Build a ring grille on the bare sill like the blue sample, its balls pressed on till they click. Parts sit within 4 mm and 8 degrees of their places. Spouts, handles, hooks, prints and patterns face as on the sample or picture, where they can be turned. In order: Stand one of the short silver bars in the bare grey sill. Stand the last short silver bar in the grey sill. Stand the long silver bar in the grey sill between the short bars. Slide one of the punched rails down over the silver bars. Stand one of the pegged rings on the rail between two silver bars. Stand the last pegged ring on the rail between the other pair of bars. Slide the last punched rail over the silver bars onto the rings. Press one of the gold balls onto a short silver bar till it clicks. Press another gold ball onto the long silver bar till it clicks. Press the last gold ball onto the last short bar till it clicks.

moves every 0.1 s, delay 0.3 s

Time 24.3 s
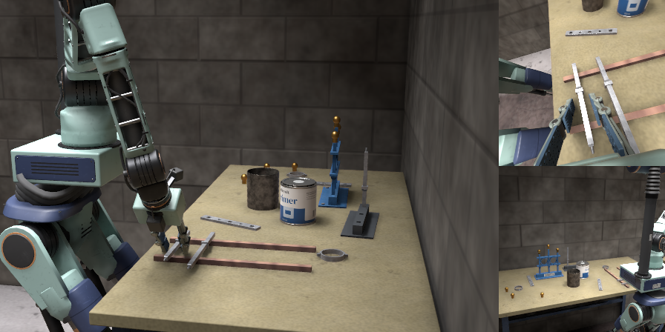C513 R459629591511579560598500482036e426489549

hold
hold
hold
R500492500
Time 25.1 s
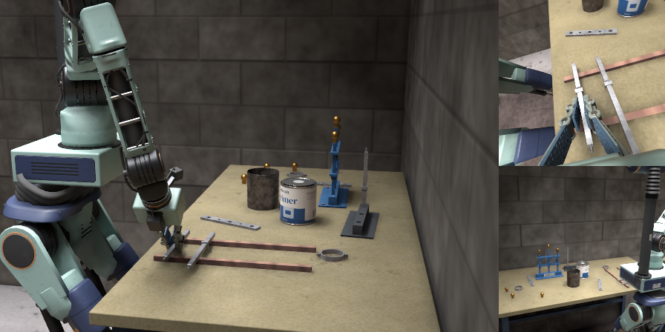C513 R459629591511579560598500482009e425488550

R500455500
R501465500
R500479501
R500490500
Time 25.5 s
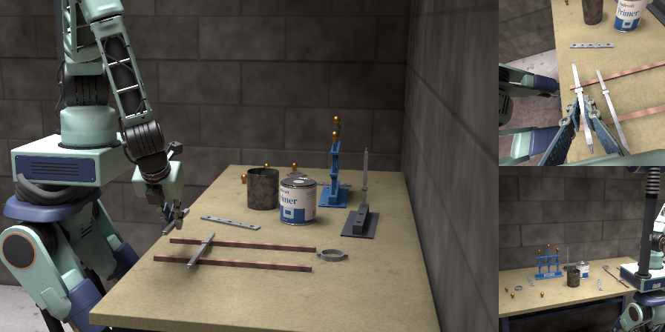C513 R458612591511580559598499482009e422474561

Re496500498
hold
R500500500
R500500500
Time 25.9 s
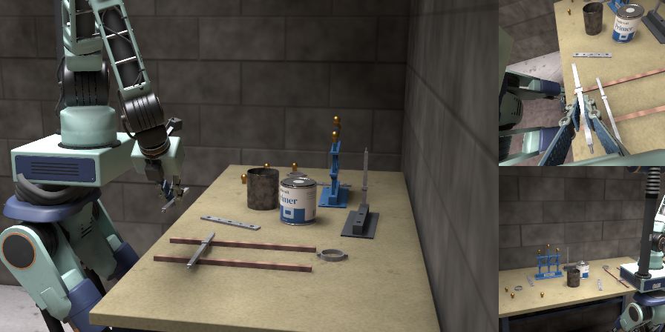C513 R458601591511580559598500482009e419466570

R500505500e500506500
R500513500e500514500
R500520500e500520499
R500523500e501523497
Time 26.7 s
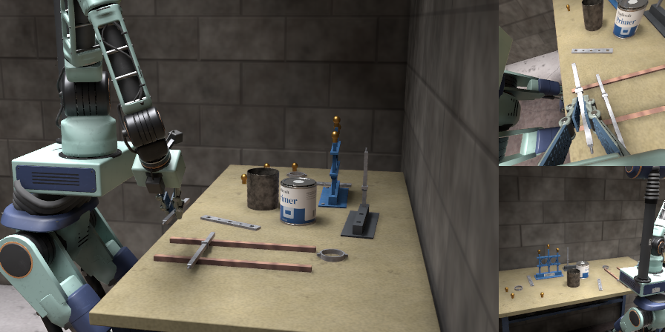C513 R459610591511579560598500482009e419475568

hold
hold
hold
hold
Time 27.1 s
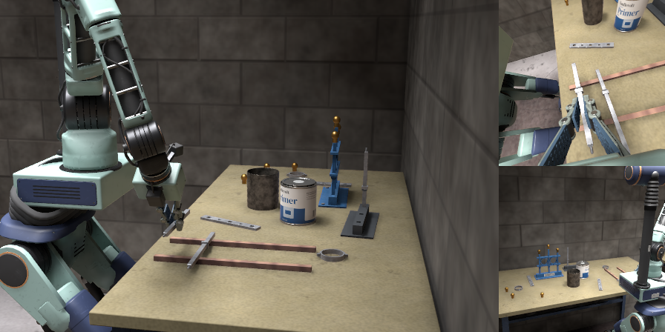C513 R459615591511580559598500482009e418480570

R498499498499498501500
R497497497497495503500
R496495495494491505500
R495494492492488506500
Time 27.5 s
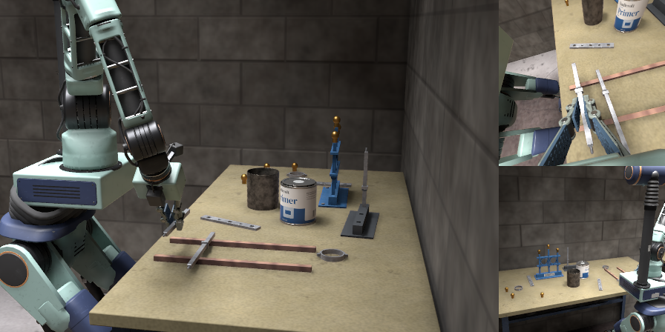C513 R459615591511580560598500482009e419480569

R496493489490486506500
R499493486489486506500
R502493484488486506500
R505493483488487505500
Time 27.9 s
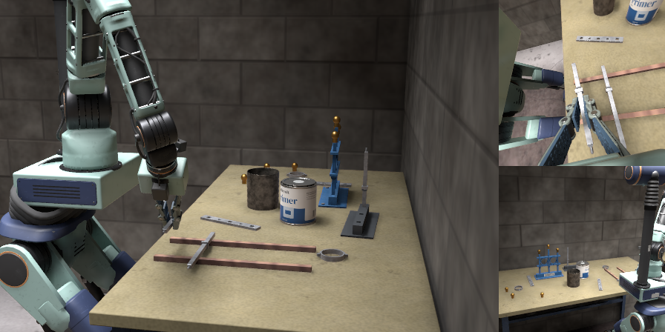C513 R457613589499585553600505494009e423477575

R509492482488487503500
R513492481487487502500
R517493481486487501500
R521493482486487500500
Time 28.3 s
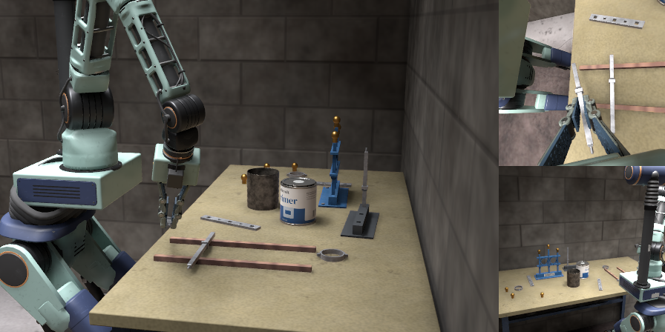C513 R457611583483591538598514511009e428474584

R525492483487487498500
R530492483486487497500
R533492485486487496500
R537492488487487495500
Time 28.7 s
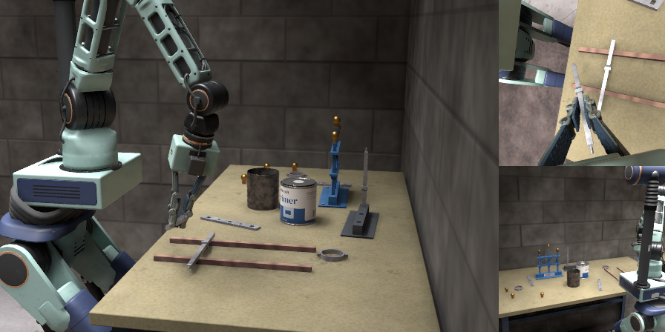C513 R464607574475596512593521529009e432472591

R540492491488488494500
R543493495488487493500e509502508
R546492499488487492500
R548492503489487491500
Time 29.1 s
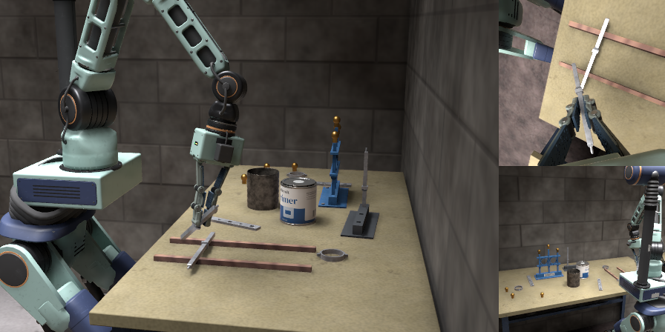C513 R479603567480597487588523542009e436472597

R550492507490487490500
R551492511491487489500
R550492517492487489500
R550492521493487489500
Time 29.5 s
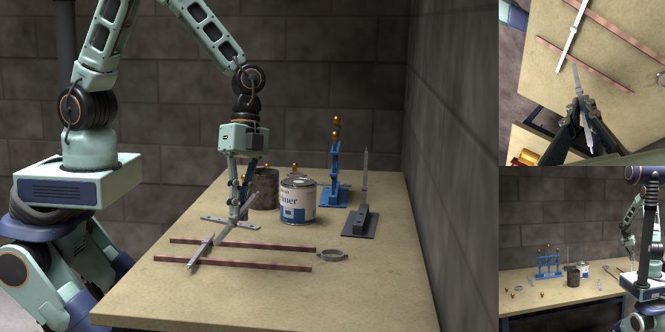C513 R496601566493595469582523553009e441473601

R550492526494487489500
R547492529495487489500e510504511
R543492531496487489500
R542492535497487489500
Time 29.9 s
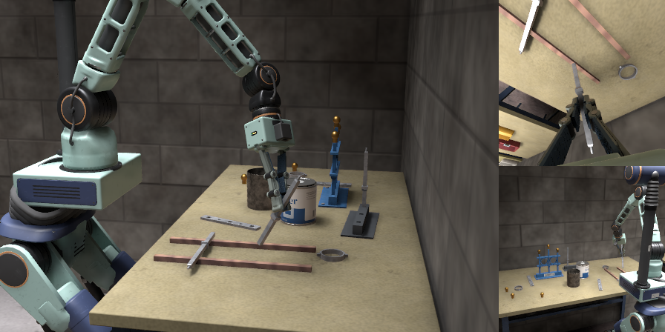C513 R522597573518588457572518567009e446474607

R539493538498488489500
R537494540498488489500
R534493542499488490500
R532493546499488490500
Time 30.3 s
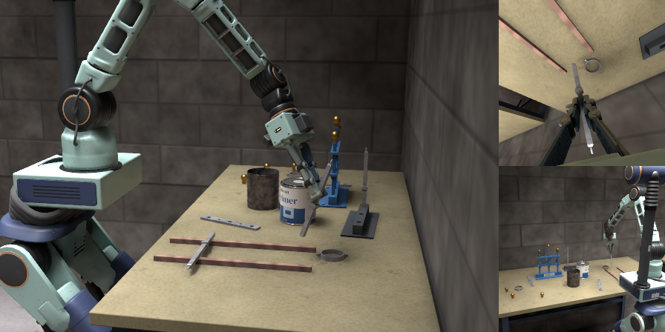C513 R542593587541580457560512579009e451476612

R529493548500488490500
R526493547500488491500e508505507
R522494547500488492500
R520499545501489492500
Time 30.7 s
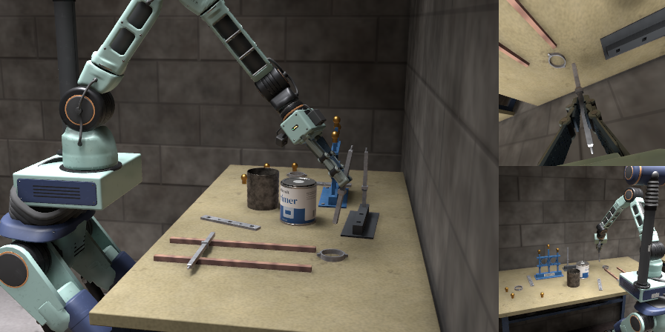C513 R558591606560572464546506589009e455478619

R513509532501492494500
R506518514501496497500
R502517504
R500511499
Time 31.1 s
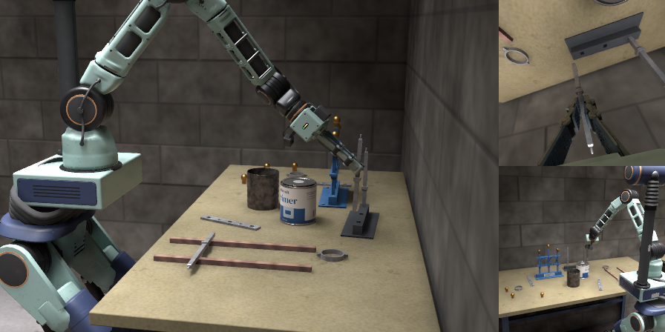C513 R567589624572564475532502595009e460481623

R499506499
R499503500
hold
R500500500499500500500
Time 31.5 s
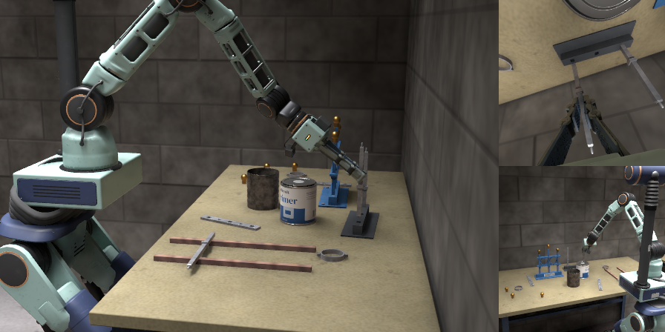C513 R570595631576561479527499596009e465486622

hold
hold
R500502500
R501505499
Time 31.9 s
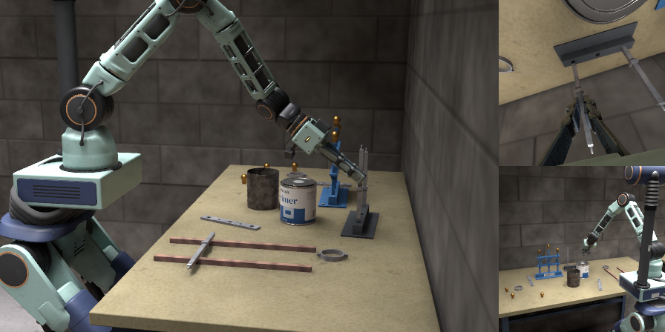C513 R570597630576561479527500596009e466486622

R501506499
R500504500
R500503500
R500504500
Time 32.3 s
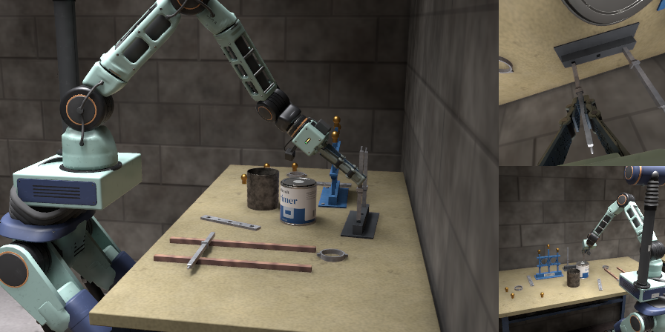C513 R570598630576561479527500596009e466487622

hold
hold
R499502500
R499500500
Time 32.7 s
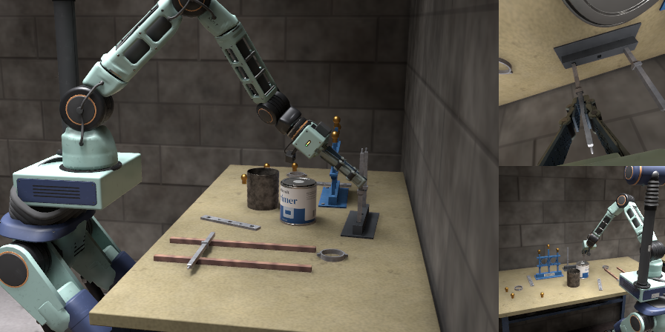C513 R570599630576561479527500596009e467488622

R499498501
R500496501
hold
hold
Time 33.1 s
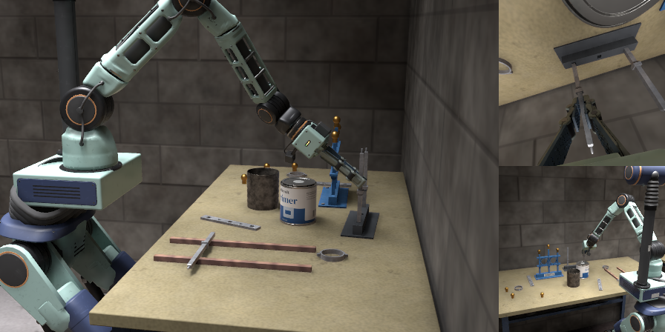C513 R570599630576561479527500596009e467488622

hold
R500501499
R500503499
R500504500
R500504500
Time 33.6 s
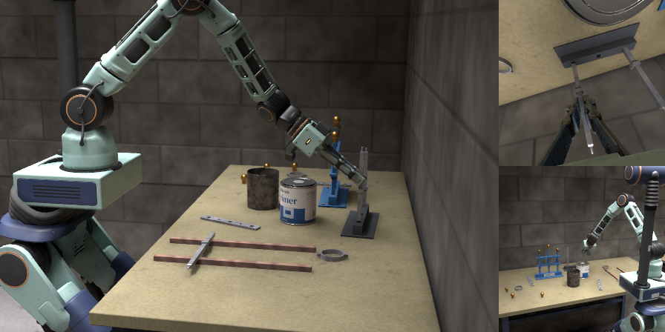C513 R570598630576561479527500596009e467487622

hold
hold
R500501500
R499499500
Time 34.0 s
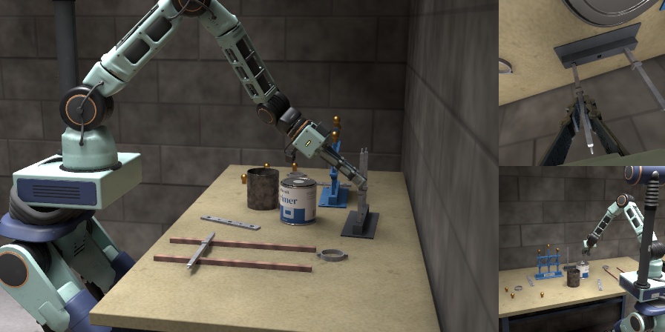C513 R570599630576561479527500596009e467488622

R499497500
R500496500
hold
R500498500
R500498500500500499500
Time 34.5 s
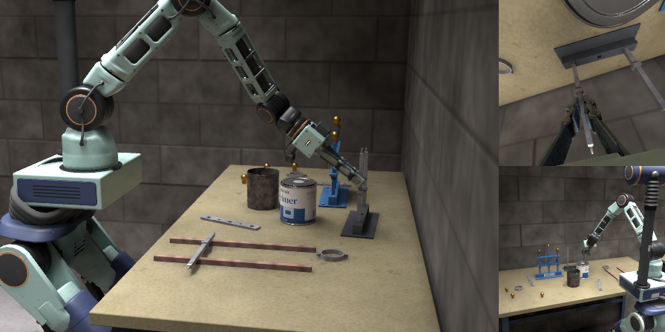C513 R570599630576561479527500596009e467487622

hold
hold
R499502500
R500504500
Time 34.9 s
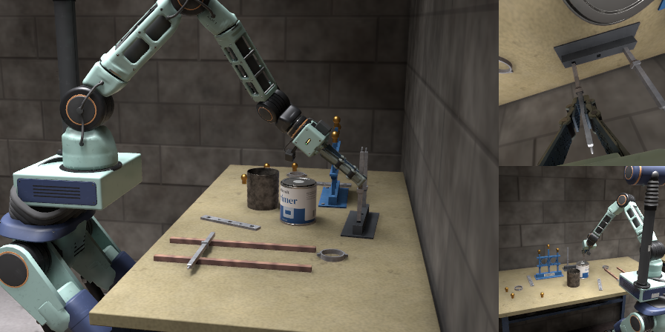C513 R570598630576561479527500596009e467487622

R500505500
R500504500
hold
hold
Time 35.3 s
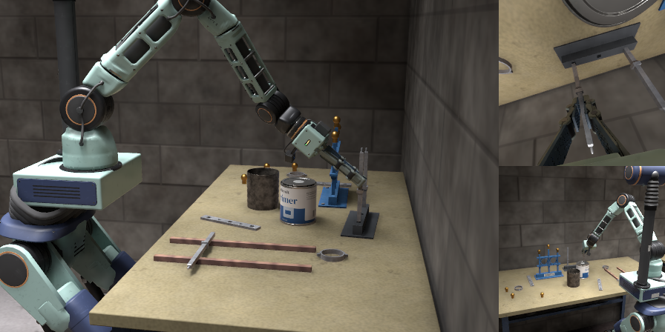C513 R570599630577561479527500596009e467488622

R499501500
R499499500
R500497500
R500495500
R500496500
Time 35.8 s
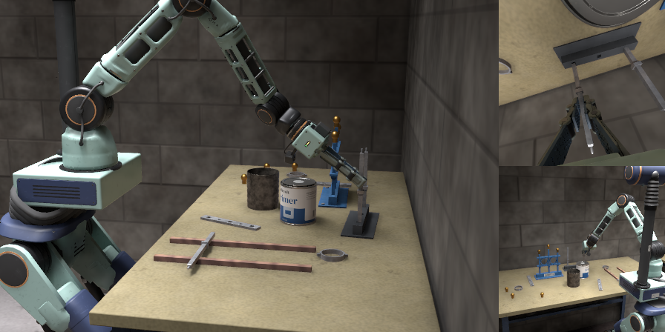C513 R570599630577560479527500596009e467488621

R500498500
hold
hold
R500501500
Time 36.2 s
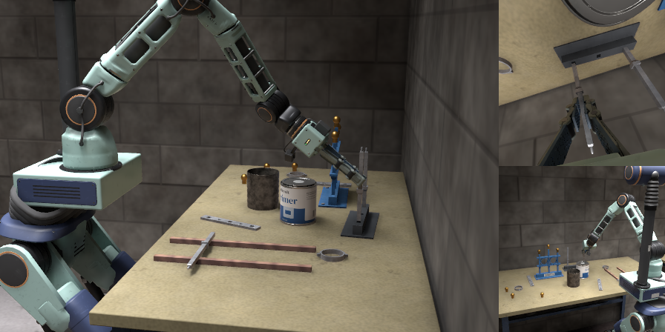C513 R570598630576561479527500596009e467487622

R500503500
R500503500
R500503500
R500502500
R500502500
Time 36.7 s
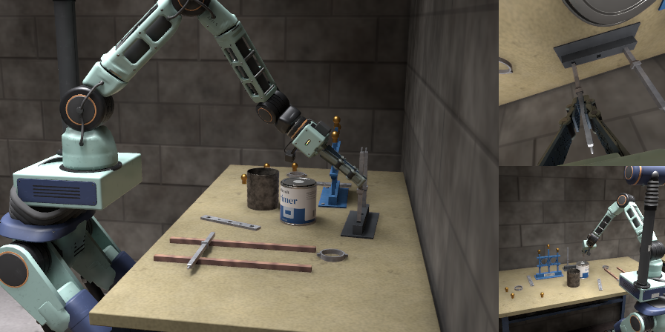C513 R570598630576561479527500596009e467488621

hold
hold
hold
R500504500
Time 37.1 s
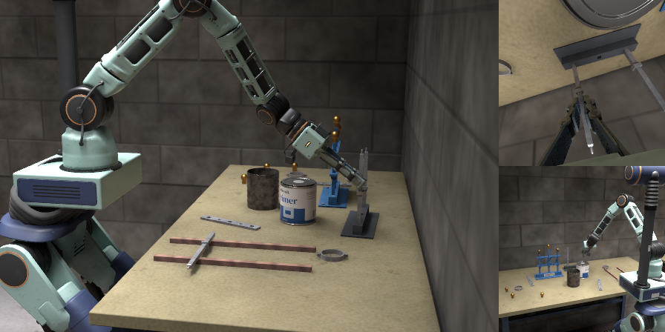C513 R570600630576561479527500596009e468488621

R500508500
R500510500
R500509500
R500507500
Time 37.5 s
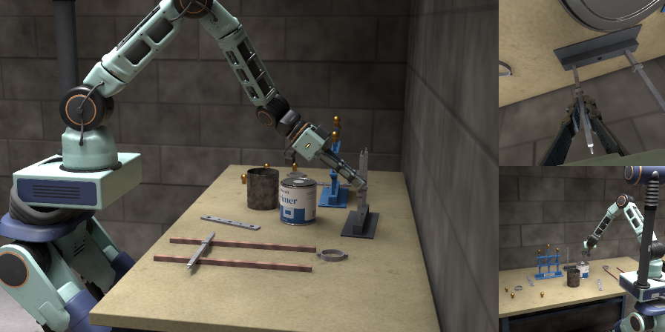C513 R570601630576561479527500596009e468489621

R500504500500499500526
hold
R500501500500500500500
hold
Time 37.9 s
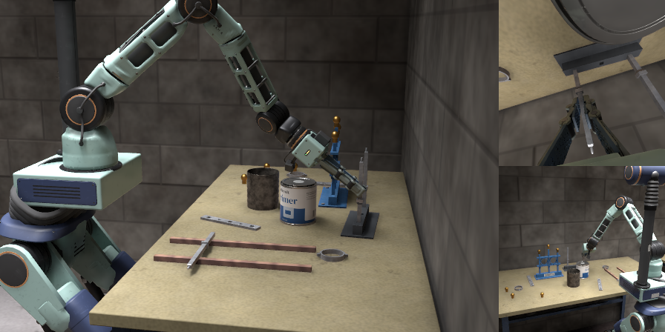C513 R570605630576561479527500596009e471491621

hold
hold
hold
hold
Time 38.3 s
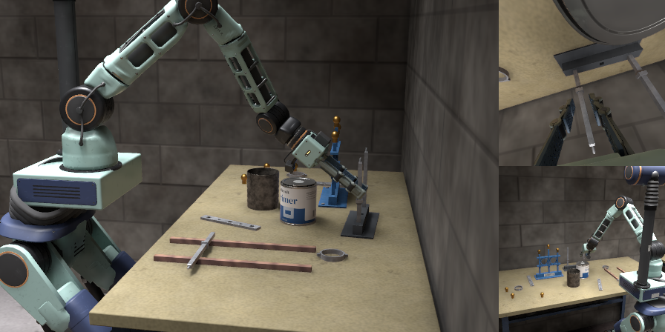C513 R570605630577561479526500596035e471492621

hold
hold
hold
hold
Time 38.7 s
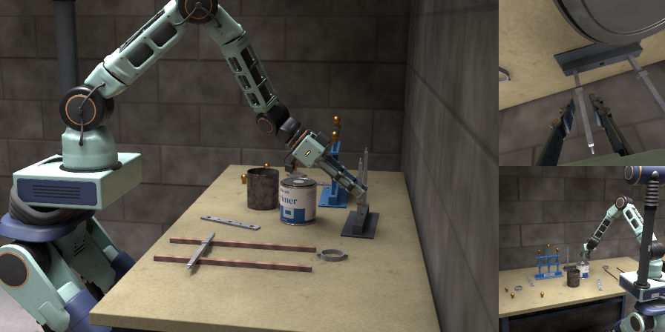C513 R570605630577561479526500596035e471492621

hold
hold
hold
hold
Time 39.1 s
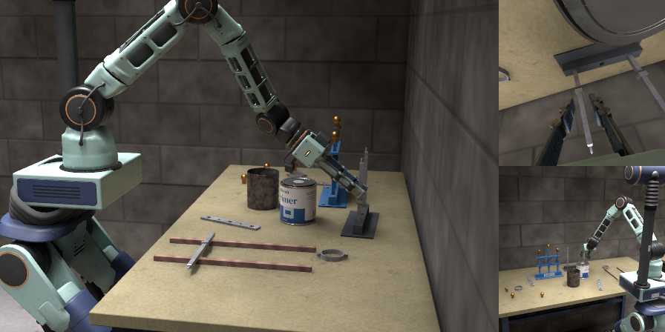C513 R570605630577561479526500596035e471492621

R494495502
R486489504
R476481506
R471478503500501501500e474476507
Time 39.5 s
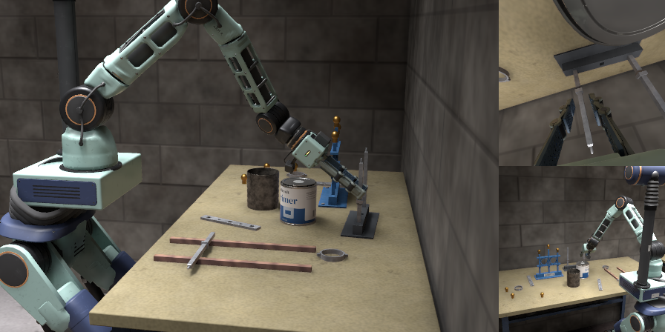C513 R570605630577561479526500596035e471492621

R471482487499505503500
R474490468498510505500
R478499455497513507500
R481504450497514508500
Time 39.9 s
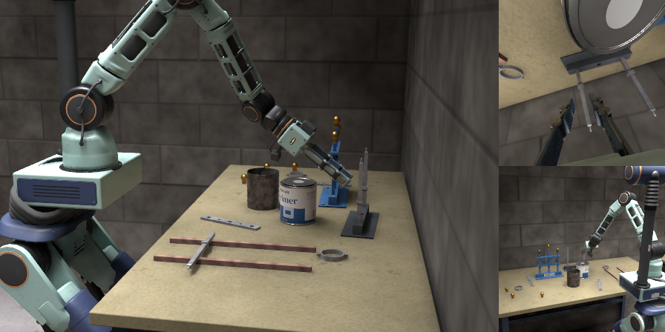C513 R561598632576561479527500596035e463484622

R480505449498514508500
R476505450499514509500
R472505451499515510500
R470505454499515510500
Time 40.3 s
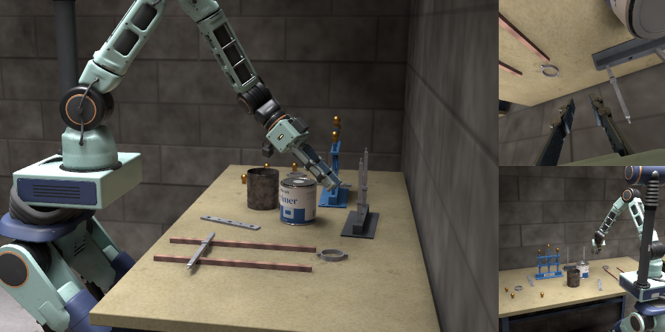C513 R550596612564567463545507589035e457479621

R467506457500514511500
R463506459501514512500
R461505463502515512500
R459505467503515512500
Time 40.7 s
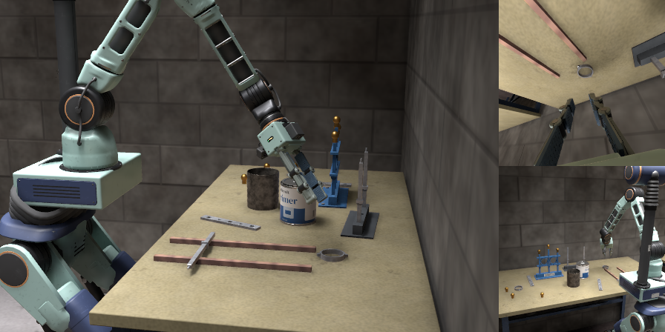C513 R537599591544575450561515578035e454477618

R457506471504515512500
R456506475505514512500
R456506480506513512500
R456506484507514512500
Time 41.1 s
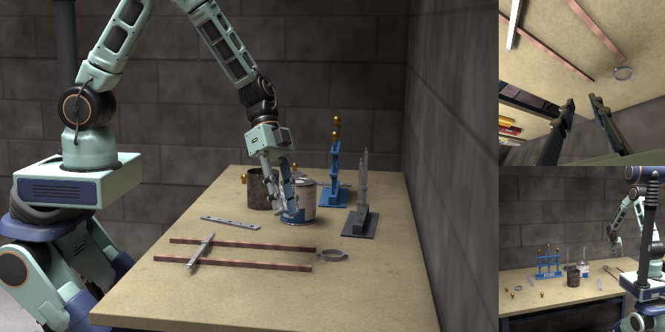C513 R519601576519583447573524564035e451476612

R458506489508514511500
R459506493509513510500
R459505497510513509500
R461505501511513509500e493502483
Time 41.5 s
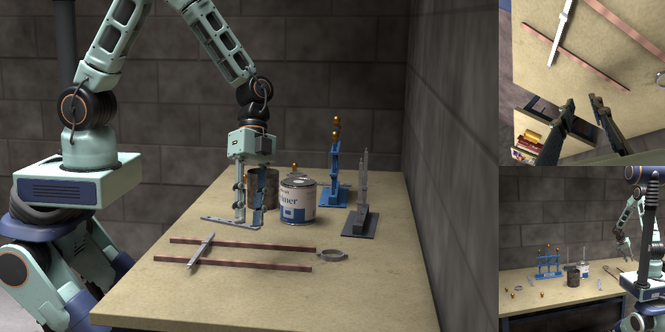C513 R502603568496588453579531552035e448475606

R465505505511513508500e494503482
R468506507512512507500
R471506510513512506500
R474505512514512505500
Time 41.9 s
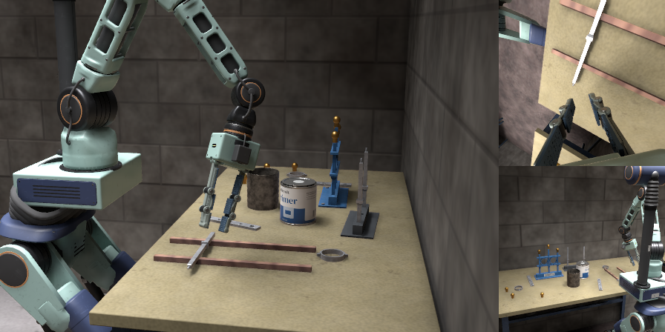C513 R484606567476592470584535541035e445475599

R478505514514512504500
R481505516514512503500
R485505517515512501500
R489505517515512500500
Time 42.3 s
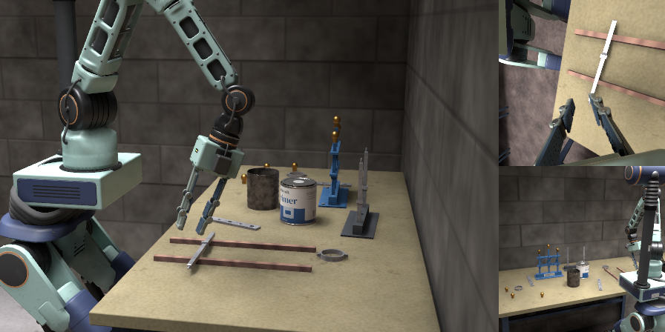C513 R470609572464593497588535532035e442476592

R493505516514512499500
R496505515514512497500
R499505515514513496500
R503505514514513495500
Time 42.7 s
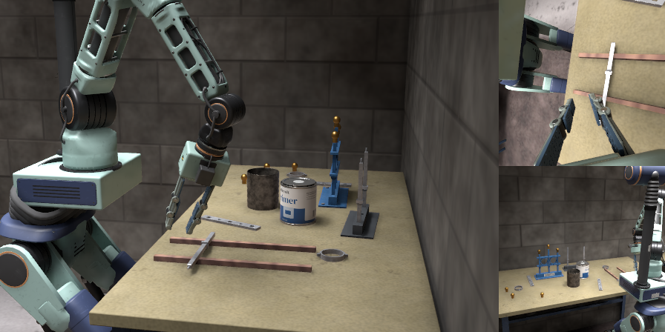C513 R464611578464591520592531524035e439478585

R507505511513512494500
R509505509512512493500
R511504507512513492500
R513504504511513491500e483513475
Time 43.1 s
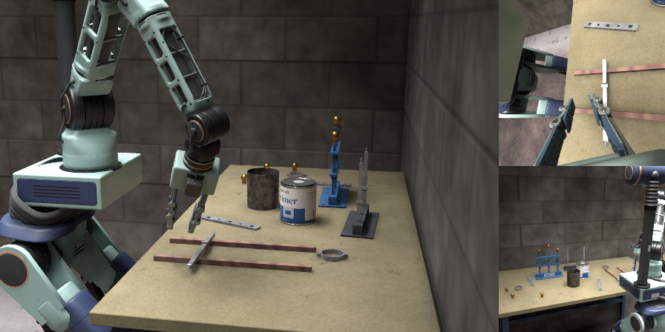C513 R464613585478585547597520510035e436481576

R515505501509512491500e482514475
R515506499508512491500e484515476
R512510498506509493500
R507514498504506495500
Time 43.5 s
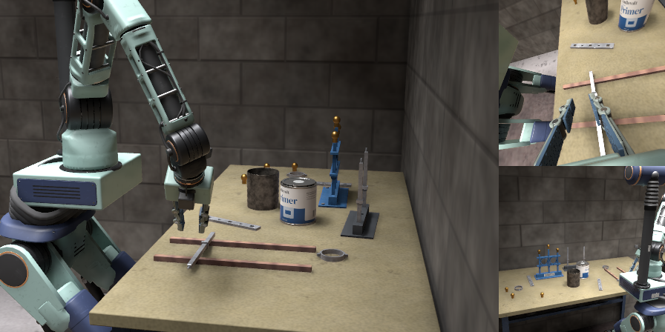C513 R470615588498577564599508493035e430486566

R503511500
R501506500
hold
hold
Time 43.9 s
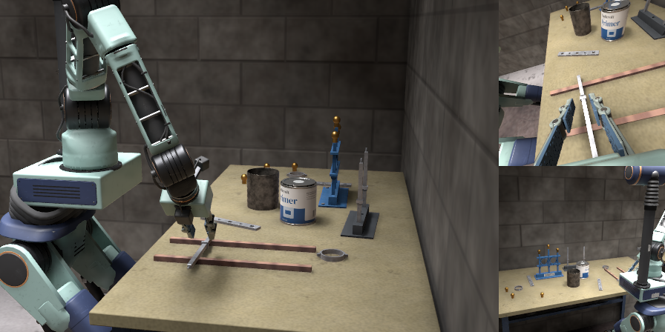C513 R474620587513571569598500482035e425493557

hold
R499506500
R499513500
R500516499
R500516500
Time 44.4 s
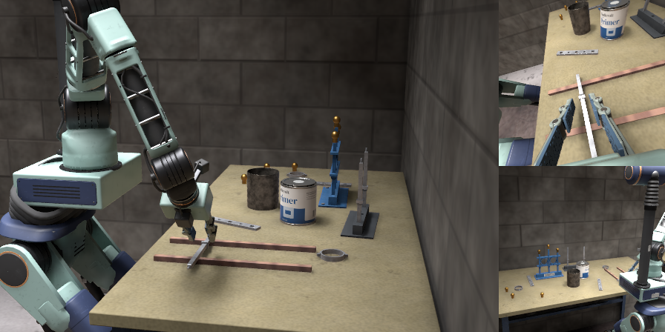C513 R474621587513571569598500482035e426494556

R500512500
R500507500
R500503500
hold
